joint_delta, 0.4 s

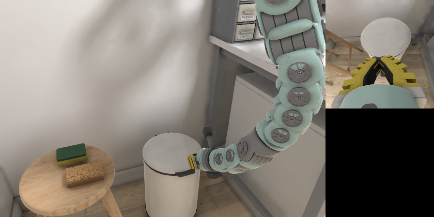R joints 50 -9 1 13 -129 -11 -25, 259 -177 468, 12 -79 -59, -99 -16 0, 0. Torso joints 471. Camera 586 389 1038, -30 -81 -50, -94 35 0

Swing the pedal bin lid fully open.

R508496501507511505480501 T456
